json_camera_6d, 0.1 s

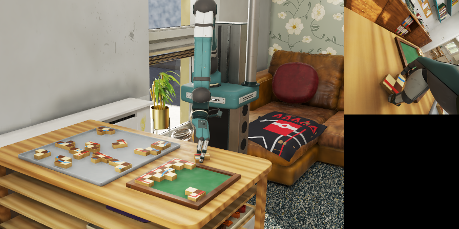R 107 156 1626, -15 95 26, 6 27 -96, 44, tips 15 6 124, 15 87 126, 7 44 74. Base. Camera 610, 0 -96 -27
{"arm": {"position": [0.107, 0.156, 1.626], "rotation": [0.987, 0.126, 0.098, 0.061, 0.269, -0.961], "gripper": 0.044, "thumb": [0.015, 0.006, 0.124], "index": [0.015, 0.087, 0.126], "middle": [0.007, 0.044, 0.074]}, "base": [0.000, 0.000, 0.000]}

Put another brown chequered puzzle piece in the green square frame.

{"arm": {"position": [0.107, 0.156, 1.626], "rotation": [0.987, 0.128, 0.098, 0.060, 0.269, -0.961], "gripper": 0.037, "thumb": [0.015, 0.011, 0.124], "index": [0.015, 0.083, 0.126], "middle": [0.007, 0.044, 0.074]}, "base": [0.000, 0.000, 0.000]}
